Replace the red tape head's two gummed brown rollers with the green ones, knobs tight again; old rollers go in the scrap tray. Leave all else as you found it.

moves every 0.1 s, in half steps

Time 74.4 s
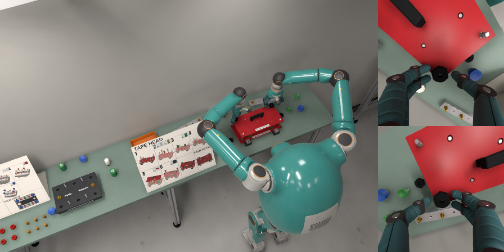C557 R612919560500600500400500493040t500471646i512528647m488528647e679837537 L555920535500600500459500409040t500529645i512472647m488472647e511855476

hold
R500498500500498500500t500505500i500495500m500496500 L500498500t500496500i500504500m500504500
R500498500500496500500t500512500i500488500m500488500 L500496500500496500500t500488500i500512500m500512500
R500498500500492500500t500512500i500488500m500488500 L500498500500494500500i500512500m500512500
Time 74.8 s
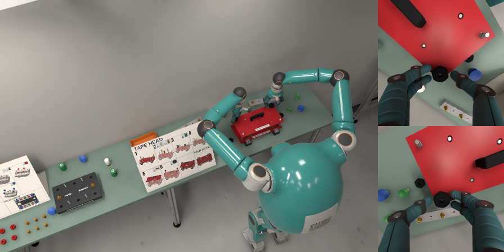C557 R612919560500600500400500492031t500476646i512524647m488524647e680837537 L556920535500600500460500408032t500525645i512475647m488476647e511855476

R500498500500490500500t500503499i500498499m500498499 L500500500500490500500t500499500i500502500m500502500
R500500500500484500500t500507497i500495498m500496498 L500500500500482500500t500494497i500504498m500505498
R500500500500470500500t500515493i500489495m500490495e500500500 L501500498500470500500t500486494i500509496m500510496
R499498502500436500500t500519492i500485495m500486495 L503500499501438498500t500484494i500511496m500512496
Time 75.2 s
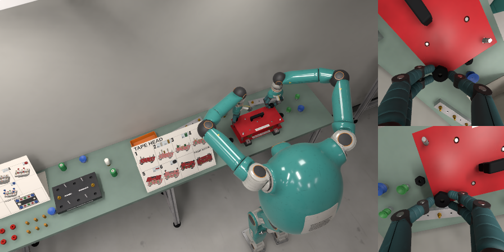C557 R613919560500600500402500478023t500480645i512521646m488521646e680838537 L556920535500600500473500404023t500521645i512480646m488480646e511855476

R499498502500404500500i500486495 L502498501503404499500t500489496i500507498m500509497e503488499
R497498501500388500500i500485495m500486496 L502498501503388499500t500488496i500509498m500511497
R497498501500384500500 L502498501503384499500t500487495i500509497m500511496
R498498499500384500500 L502498501503384499500t500485495i500511497m500513496
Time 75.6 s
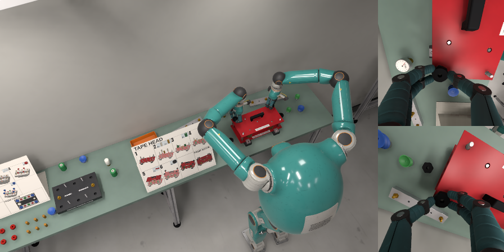C557 R612919560500600500446500416022t500480645i512520646m488520646e681841538 L556920535500600500548500412023t500520645i512481646m488480646e511853476

R498498499500384500500i500486495e504508502 L502498501503384499500t500483494i500513496m500515495e506486502
R498498499502384501500 L502498501501384498500t500483493i500513495
R498498499502384501500 L502498501501384498500t500483493
R498498499500382500500 L502498501502384501500t500485494i500511496m500513495
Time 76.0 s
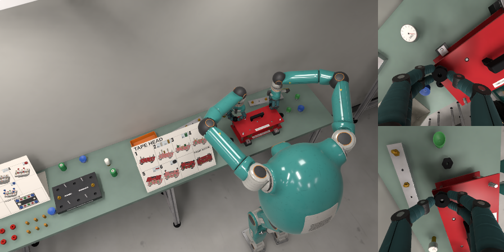C557 R612919561500600500528500404022t500480645i512520646m488520646e681844539 L556920536500600500598500479022t500519645i512481646m488480646e512851476

R498498499500382500500 L500498500502384501500t500484494i500513496m500515495
R499498497502384501500 L500498500503384499500t500486494i500511496m500513495e504486500
R501498498502384501500 L500498500503382499500t500484494i500513496m500515495
R501498498500384500500e502504501 L500498500501382498500t500489496i500509497m500511497
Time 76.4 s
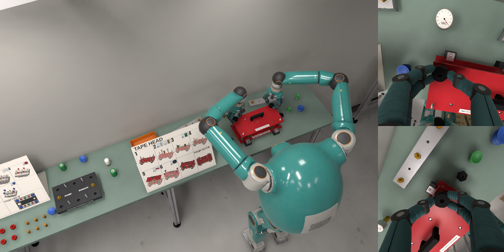C557 R612919560500600500591500459022t500480645i512520646m488520646e682847540 L556920536500600500579500561022t500520645i512481646m488480646e513848476

R501498498500384500500 L500498500501384498500t500487495i500511496m500512496
R501498498502384501500 L501498498503384499500t500485494i500512496m500514495
R501498498502384501500 L501498498502384501500t500483493i500514495m500515495e504482500
R503498499502384501500 L501498498500384500500
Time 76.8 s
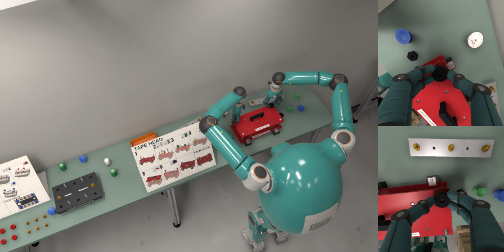C557 R612919560500600500591500542022t500480645i512520646m488520646e682849540 L555920536500600500506500600022t500520645i512481646m488480646e513846476

R503498499500384500500 L501498498503384499500i500513495
R503498499500384500500e503504499 L501498498503384499500
R503498499502384501500 L501498498503384499500
R502498501502384501500 L503498499503384499500
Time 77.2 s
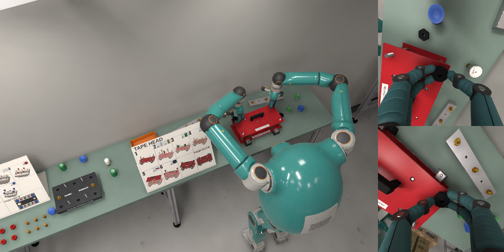C557 R612919560500600500527500596022t500480645i512520646m488520646e683850540 L555920536500600500428500569022t500520645i512481646m488481646e514843476

R502498501500384500500 L503498499501384498500e509480499
R502498501500384500500 L503498499501384498500
R502498501500384500500 L503498499502384501500
R502498501500384500500e502502501 L503498499502384501500
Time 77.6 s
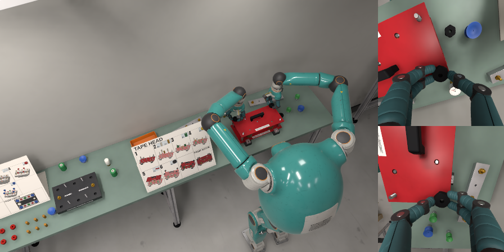C557 R612919560500600500454500589022t500480645i512520646m488519646e684853541 L555920536500600500400500501022t500520645i512481646m488481646e516839476

R501498503500392500500 L503498499503392499500
R501498503500430500500 L500498500501432498500
L500498500500474500500
R500498500 L500498500500496500500t500484494i500510497m500512496
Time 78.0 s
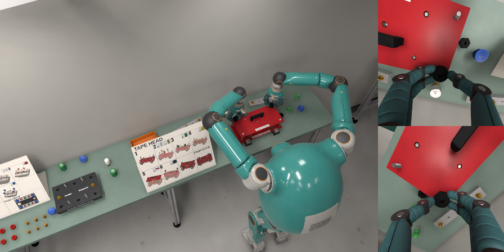C557 R612919560500600499410500544022t500480645i512520646m488519646e684853541 L555920535500600500419500442022t500520645i512481646m488481646e517837476

Lt500488496i500507498m500510497
Rt500514495i500489497m500490497 Lt500491497i500505499m500507498
Rt500505498i500496499m500497499 Lt500497499i500502499m500503499
R500498500500504500500t500499500i500501500m500501500 L502498501500504500500t500501500i500500499m500499500
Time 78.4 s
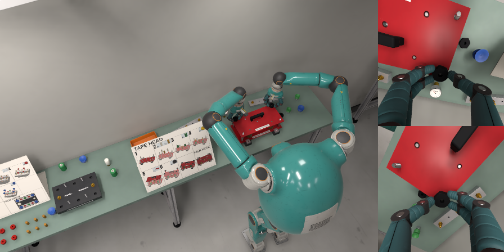C557 R612919560500600500411500545024t500480645i512520646m488520646e684853541 L555920535500600500418500443024t500521645i512480646m488480647e517837476

R500498500500508500500t500498500i500502500m500502500 L500498500500508500500t500502500i500498500m500498500
R500498500500520500500t500497500i500503500m500503500 L500500500500520500500t500503500i500497500m500497500
R500500500500558500500t500496500i500504500m500504500 L500500500499558502500t500503500i500496500m500496500
R500500500500596500500t500494500i500506500m500506500 L499500502499596502500t500506500i500494500m500494500
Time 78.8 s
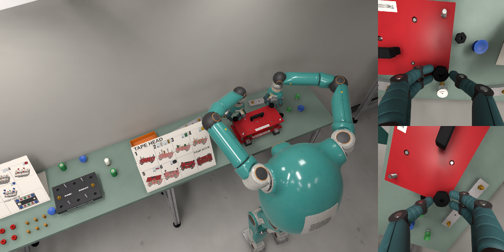C557 R612919560500600500429500570031t500475645i512524647m488524647e684853541 L556919536500600500404500470031t500525646i512477646m488477647e516838476

R499500497500612500500 L499500502497612501500t500504500i500495500e495512502
R499500497500616500500e498488499 L499500502497616501500t500503500
R498500499500618500500 L501500503497618501500i500498500
R497498501499618502500t500499500 L499500502499618502500m500499500
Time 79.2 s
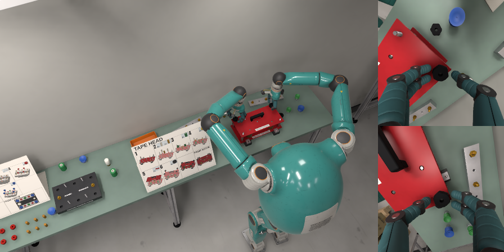C557 R612918560500600500507500600039t500471645i512528647m488528647e683851541 L555919536500600500415500553039t500529646i512473646m488473647e515841476

R497500501497618501500 L502500501498618499500
R499500502498618499500e497486497 L502500501498618499500
R500500500500618500500 L502500501499618502500
R500498500500618500500 L503500499499618502500
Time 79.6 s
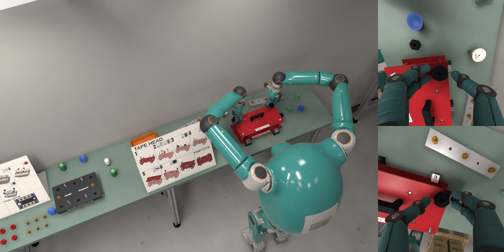C557 R612919560500600500581500559040t500471645i512528647m488528647e683849540 L556919536500600500487500599039t500529646i512473646m488472647e514845476

R500502500500618500500 L503500499497618501500
R499500502500616500500 L502500501497616501500
R499498502500616500500e494484498 L500500500499618502500e498506499
R499498502498618499500 L501500498500618500500
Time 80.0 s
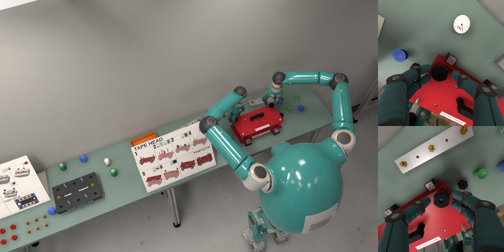C557 R612919560500600500597500476040t500471645i512528647m488528647e682847540 L556920536500600500568500574039t500529646i512473646m488472647e513848477

R499498502498618499500 L501498498498618499500
R501502503500618500500 L501500498497618501500
R501500503500618500500e499484497 L501500498499618502500
R502500501500618500500 L501500498497616501500
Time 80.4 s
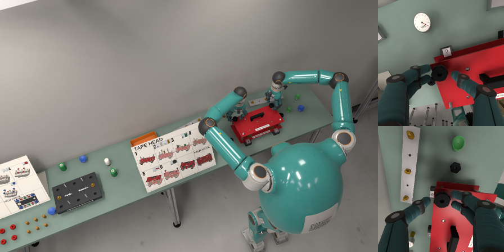C557 R612919561500600500553500415040t500471645i512528647m488528647e681845539 L556919536500600500600500506039t500529646i512473646m488472647e512850476

R503498499500618500500 L499500497497616501500e498506499
R503498499500618500500 L498498499500618500500
R503500499500618500500 L498500499498618499500
R501502498498616499500 L499502497497618501500
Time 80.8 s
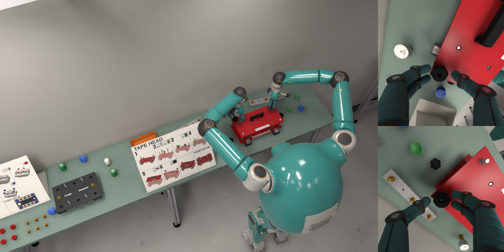C557 R612919560500600500459500409040t500471645i512528647m488528647e681842539 L556920535500600500561500421039t500529646i512473646m488472647e511852476

R500500500499616502500e495482496 L500500500499618502500
R500500500500618500500 L499498502499618502500
R501500498500618500500 L498500499497618501500e500502500
R501498498500610500500 L498500499497610501500
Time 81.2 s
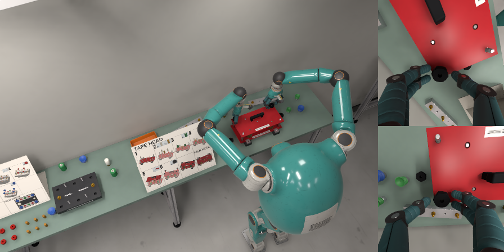C557 R612919560500600500404500472040t500471645i512528647m488528647e680838538 L556919535500600500478500402039t500529646i512473646m488472647e511854476

R501498498499570502500 L498500499500568500500
R500500500 L500502500500524500500
R502500501500504500500 L499498502500504500500
hold
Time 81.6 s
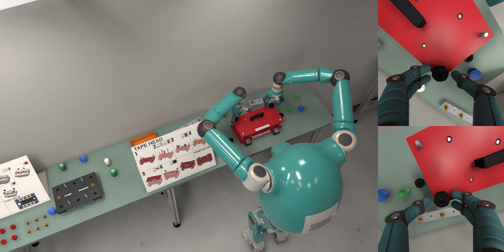C557 R613919560500600500400500493040t500471645i512528647m488528647e680837537 L555919535500600500459500409039t500529646i512473646m488472647e511854476

R500500500 L500500500
Rt500504500i500496500m500496500 Lt500496500i500503500m500504500
R500500500500498500500t500512500i500488500m500488500 L500502500500498500500t500488500i500511500m500512500
R500502500500496500500i500488500m500488500 L500502500500496500500t500488500m500512500
R500502500500494500500t500502500i500498500m500498500 L500502500500494500500t500498500i500504501m500504500
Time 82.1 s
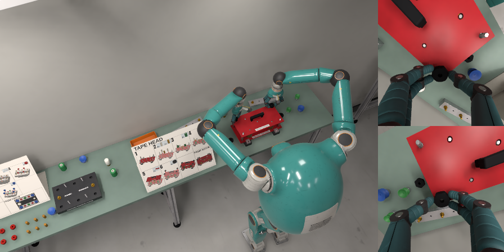C557 R612919560500600500400500491025t500479646i512521647m488521647e680837537 L555920535500600500460500408025t500521646i512479647m488479647e511854476

R500502500500490500500t500506497i500495498m500495498 L500500500500490500500t500495498i500502499m500504498
R502502501500484500500t500514494i500490496m500490496 L500502500500484500500t500488495i500507497m500509496
R500500500500470500500t500518492i500486495m500486495 L500500500500470500500t500481492i500512495m500514495
R500498500500436500500t500517493 L502500501500436500500m500514495
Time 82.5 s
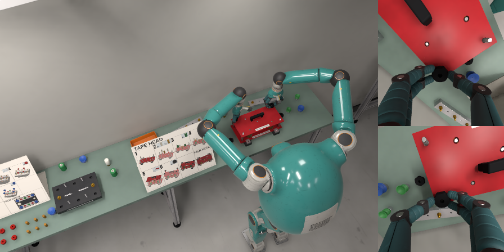C557 R613919560500600500402500482023t500480645i512520646m488520646e680838537 L555920535500600500469500405023t500521645i512480646m488480646e511854476

R499498502500404500500t500518493i500485495m500486495 L502498501503404499500t500481492i500513496m500515495
R499498502500388500500 L502498501503388499500
R499498502503384499500e501510503 L502498501503384499500e504486502
R497498501503384499500i500486495m500486495 L502498501501384498500
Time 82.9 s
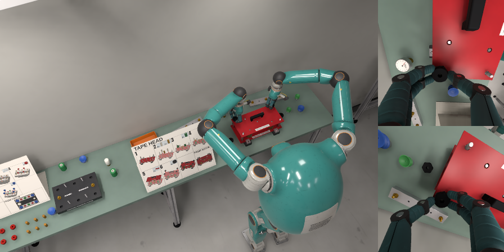C557 R612919560500600499437499422022t500480645i512520646m488520646e681841538 L556920535500600500538500408022t500520645i512481646m488480646e511853476

R498498499500384500500 L502498501503384499500
R498498499500384500500 L501498503502384501500
R498498499502384501500 L501498503501384498500
R498498499502384501500e502508501 L501498503503384499500e504486500
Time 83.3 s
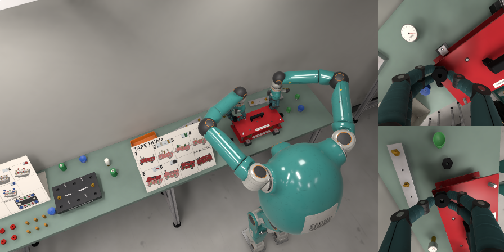C557 R612919560500600500518500402022t500480645i512520646m488520646e682844539 L556920536500600500595500469022t500520645i512481646m488480646e512851476

R500498500500384500500 L499498502503384499500
R500498500500384500500 L499498502503384499500
R501500498502384501500 L500498500501384498500
R501498498502384501500 L500498500500384500500e506484502
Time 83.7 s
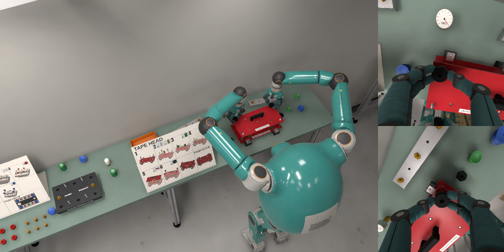C557 R612919560500600500591500459022t500480645i512520646m488519646e682847540 L556920536500600500580500561022t500520645i512481646m488480646e513849476

R501498498502384501500e502504501 L500498500502384501500
R501498498500382500500 L500498500503384499500
R501498498500384500500 L500498500503384499500
R501498498502384501500 L500498500503384499500
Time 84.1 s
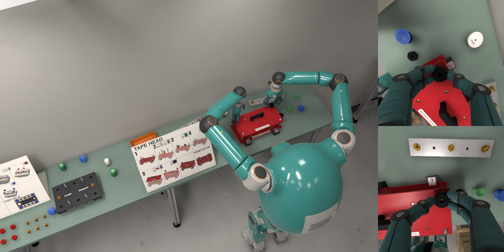C557 R612919560500600499591500542022t500480645i512519646m488519646e682849540 L556920536500600500506500600022t500520645i512481646m488480646e514846476

R503498499502384501500 L500498500503384499500
R503498499500384500500e502504501 L500498500503384499500e504482500
R503498499500384500500 L500498500501384498500
R502498501502384501500 L501498498503384499500
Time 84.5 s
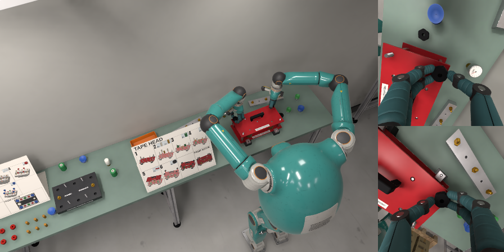C557 R612919560500600500527500596022t500480645i512519646m488519646e683850540 L555920536500600500428500570022t500520645i512481646m488480646e514843476

R502498501502384501500 L501498498503382499500
R502498501500384500500 L501498498502384501500
R502498501500384500500e500504500 L503498499500384500500e513478501
R502498501500384500500 L503498499503384499500
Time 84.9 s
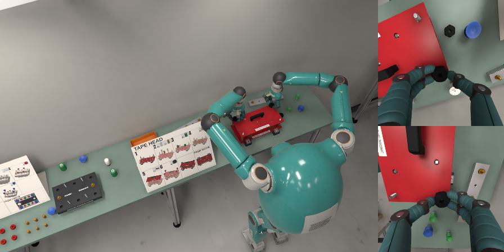C557 R612919560500600500445500583022t500480645i512519646m488519646e684853541 L555920536500600500400500490022t500520645i512481646m488480646e516839476

R502498501502390501500 L502498501503392499500
R502498501500430500500 L502498501500432500500
L502498501500474500500
R500498500500496500500
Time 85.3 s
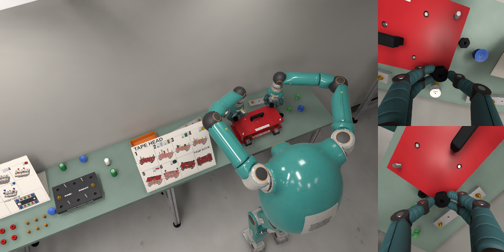C557 R612919560500600499410500544022t500480645i512520646m488519646e684854541 L555920535500600500419500442022t500520645i512481646m488481646e517837476

hold
Rt500513495i500489497m500490497 Lt500486495i500510497m500511497
R502498501500502500500t500505499i500496499m500496499 L500498500500504500500t500495499i500503499m500504499
R500498500500504500500t500499500i500501500m500501500 Lt500501500i500499500m500499500
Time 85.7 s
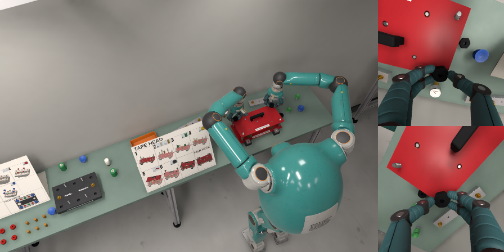C557 R612919560500600500410500544023t500480645i512520646m488520646e684854541 L555919535500600500418500442023t500521645i512481646m488480647e517837476

R500500500500508500500t500498500i500502500m500502500 L500500500500508500500t500502500i500498500m500498500
R500500500500520500500t500497500i500503500m500503500 L500500500499520502500t500503499i500497500m500497500
R500500500500558500500t500496500i500504500m500504500 L499500502499558502500t500503499i500496500m500496500
R500500500500596500500t500494500i500506500m500505500e498488499 L499500502497596501500t500506500i500494500m500494500
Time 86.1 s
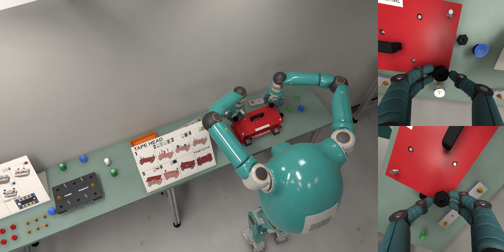C557 R612918560500600500422500563030t500476645i512523647m488523646e684853541 L555919536500600500408500461029t500524645i512478646m488477647e517838476

R498500499498612499500m500505500 L499500502497614501500i500495500
R498500499498616499500 L499500502497618501500i500496500
R498498499500618500500 L499500502500618500500m500498500
R498498499500618500500e499488497 L502500501500618500500e496510500
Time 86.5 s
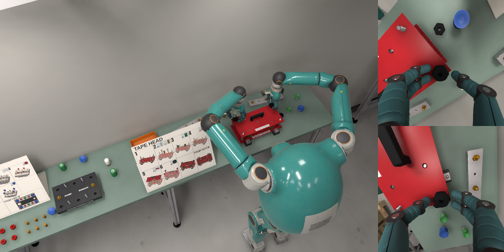C557 R612919560500600500485500599039t500472645i512528647m488527647e683852541 L555919536500600500406500534039t500529645i512473646m488473647e515842476

R498500499500618500500 L502500501497618501500
R500500500500618500500 L502498501497618501500
R500502500500618500500 L502500501497618501500
R499500502500618500500e497486497 L500500500499616502500
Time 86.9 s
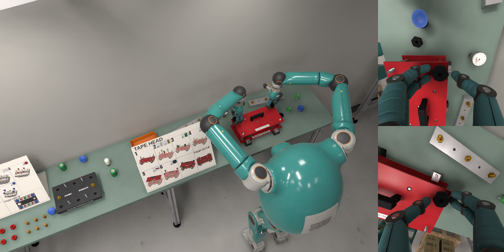C557 R612919560500600500574500567039t500471645i512528647m488528647e683850540 L556919536500600500476500597040t500529645i512472646m488472647e514845476

R497498501499618502500 L503500499499616502500
R499498502499618502500 L503500499498618499500
R501500503498618499500 L503502499498618499500
R501500503498618499500e494484498 L500500500499618502500
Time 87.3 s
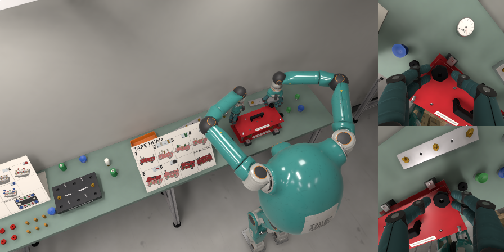C557 R612919560500600500600500497039t500471645i512528647m488528647e682848540 L556919536500600500550500587040t500529645i512472646m488472647e513848476

R500500500500616500500 L500498500499618502500
R502500501500616500500 L501498498497618501500e498504499
R502498501500618500500 L501500498497618501500
R502500501500618500500 L501500498498618499500
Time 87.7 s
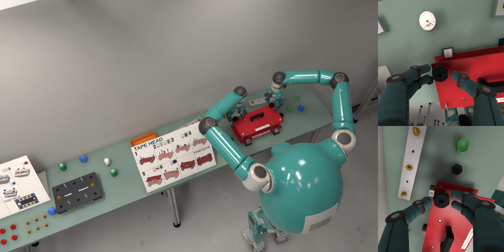C557 R612918560500600500553500415039t500471645i512528647m488528647e682844539 L556919536500600500600500506040t500529645i512472646m488472647e512850476

R500500500500618500500 L499502497498618499500
R502500501498618499500 L498500499499616502500
R500498500498618499500e495482496 L499500497499616502500
R503500499500618500500 L501500498497618501500
